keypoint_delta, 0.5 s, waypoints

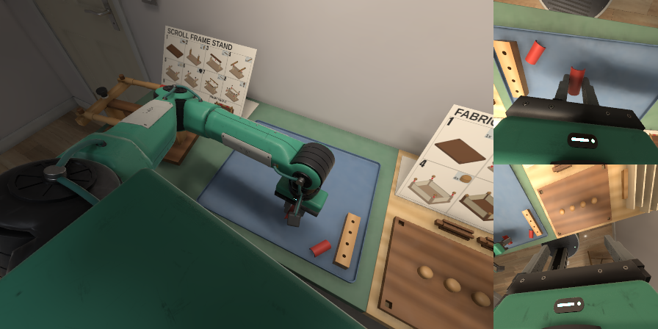R 499 263 62, 0 100 0, 80 0 -60, 110. L 124 559 263, 0 100 0, -84 -1 54, 25. Base. Head 37 53. Camera 650, 0 80 60, 100 0 0

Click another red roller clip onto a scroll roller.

R498499501501501499501500499 L366430626524500493473500508 B500500500 E499500
